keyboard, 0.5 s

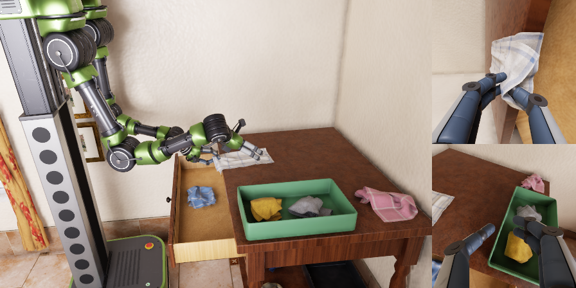R 113 565 1070, 74 64 21, 43 -21 -88, 30, tips 0 -24 146, 12 23 147, -12 23 147. L -37 756 1411, 94 31 13, -31 95 -5, 0, tips 0 3 145, 12 -4 147, -12 -3 147. Base. Camera 1542, -2 43 90, 100 5 0

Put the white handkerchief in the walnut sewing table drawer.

L> a1 r12
